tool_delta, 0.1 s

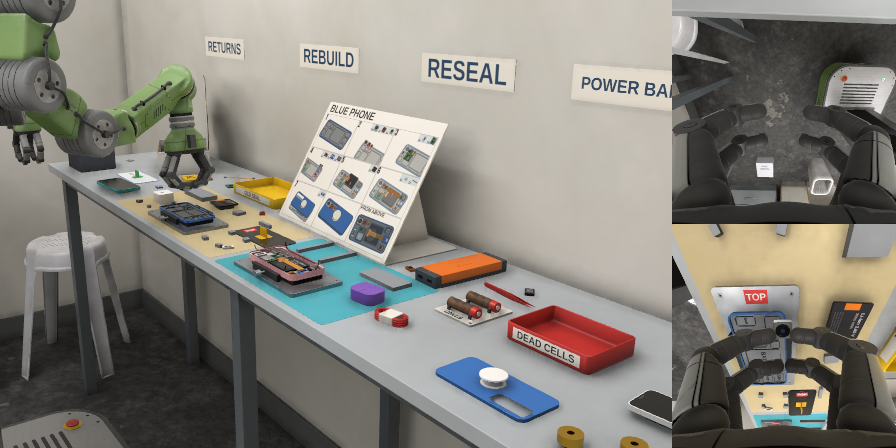R -352 427 1734, 8 99 -11, 81 0 58, 13, tips 18 -15 131, 18 14 131, -18 8 129, -18 -8 128. L -866 428 2054, 0 100 0, 58 0 -81, 35, tips 18 26 130, 18 -25 130, -18 -25 130, -18 25 131. Base. Camera 485, 0 28 96, 100 0 0

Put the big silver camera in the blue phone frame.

R494489515500500501487t500505497i500494497m500499499r500501500 L500500500t500500500i500500500m500500500r500501500
